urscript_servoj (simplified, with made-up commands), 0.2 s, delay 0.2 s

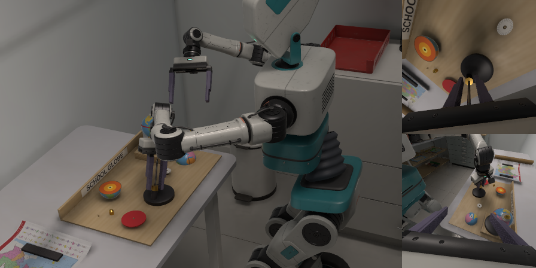R joints 69 35 -49 88 112 -90 132, 463 -50 975, -20 73 -65, 98 21 -7, 128. L joints 93 42 -102 104 -103 100 22, 457 288 815, 2 40 -92, -63 -70 -32, 34. Torso joints 275. Base. Camera -430 1705 2018, 38 -77 -52, -92 -39 -8
right: servoj([1.2000, 0.6052, -0.8509, 1.5313, 1.9573, -1.5624, 2.3026])
right: rq_move(0)
left: servoj([1.6155, 0.7333, -1.7791, 1.8073, -1.7933, 1.7455, 0.3815])
left: rq_move(187)
set_torso([0.275])
set_base([0.000, 0.000, 0.0000])

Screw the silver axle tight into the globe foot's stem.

right: servoj([1.2034, 0.6047, -0.8500, 1.5308, 1.9589, -1.5645, 2.3054])
left: servoj([1.5751, 0.7426, -1.7206, 1.8106, -1.8184, 1.7785, 1.3294])
set_torso([0.273])
set_base([0.000, 0.000, -0.0001])
